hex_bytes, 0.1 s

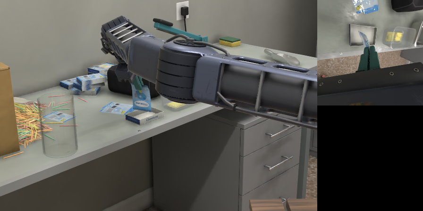R -77 518 1595, 22 86 46, 37 -51 77, 2. Camera 648, -1 35 94, 100 3 0

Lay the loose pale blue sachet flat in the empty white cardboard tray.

80A8718578137A08B4F8E
